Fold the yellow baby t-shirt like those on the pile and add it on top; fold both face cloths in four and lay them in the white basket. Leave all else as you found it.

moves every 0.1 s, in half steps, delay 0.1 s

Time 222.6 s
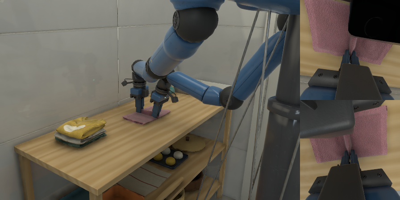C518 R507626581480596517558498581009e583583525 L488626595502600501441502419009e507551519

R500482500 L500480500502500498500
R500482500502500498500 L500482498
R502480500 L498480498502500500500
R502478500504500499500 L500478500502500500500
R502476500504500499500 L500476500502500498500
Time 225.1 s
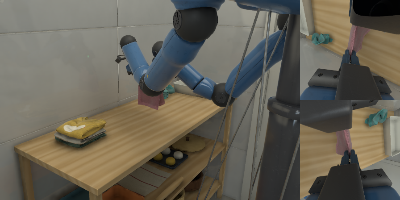C518 R510588585500582557551451571009e573579521 L490588599528588538449548429009e502565507

R503480505509498494500 L505480507509500494500
R505482505509498496500 L505482505509500494500
R505484505507500495500 L503484505507500495500
R504490503 L502490502
R502496500502500498500 L500496500502500498500
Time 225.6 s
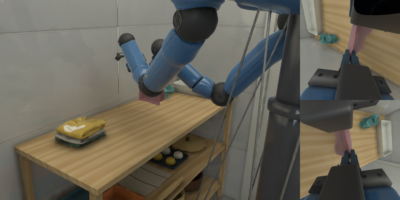C518 R511583586503578562548444568009e571578521 L491583601532584544451555432009e501566506

L500498500
hold
hold
hold
hold
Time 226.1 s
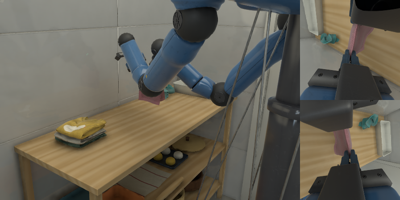C518 R511583586503578563548444567009e571578520 L491583601533583545451555432009e501566506

hold
hold
hold
hold
hold
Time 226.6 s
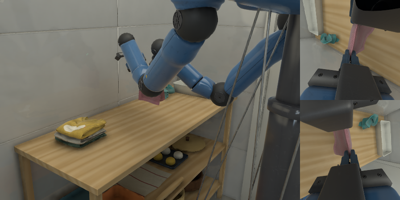C518 R511583586503578563548444567009e571578520 L491583601533583545451555432009e501566506

hold
hold
B502495500
B506488500
B510479500
